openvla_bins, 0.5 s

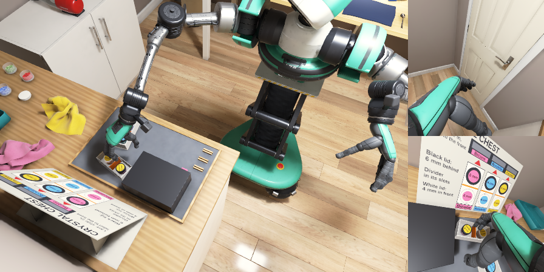R -279 54 994, 7 57 82, -84 48 -26, 66, tips 15 6 125, 24 87 125, 7 87 125, -10 40 66, -22 39 59. L 409 93 745, -63 70 33, -66 -71 24, 96, tips 15 12 123, 21 -106 124, 4 -106 125, -13 -107 122, -28 -104 102. Base. Camera 976, 0 -53 -85

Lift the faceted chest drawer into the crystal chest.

67 127 141 136 86 82 175 128 128 128 128 128 128 128 128 128 128 128 128 128 128 128 128 128 128 128 128 128 255 128 128 128 128 128 128 128 128 128 128 128 128 128 128 128 128 128 128
